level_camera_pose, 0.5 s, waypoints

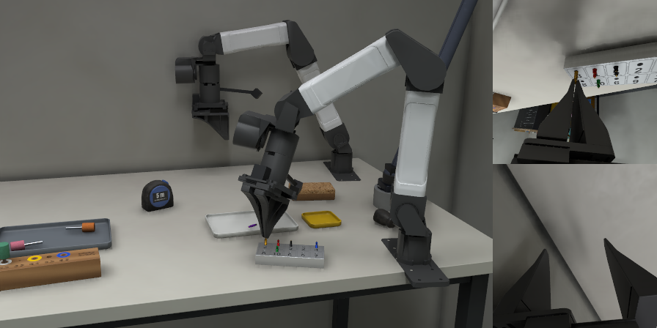R -55 374 1616, 1 100 -1, 6 -1 -100, 75. L 43 447 1069, -30 86 -40, 79 0 -61, 3. Camera 493, 0 28 96, 100 -1 0
R486593654501600499506499400075 L511612517470586460579500439003

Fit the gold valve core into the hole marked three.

L511613517469586460579500439001
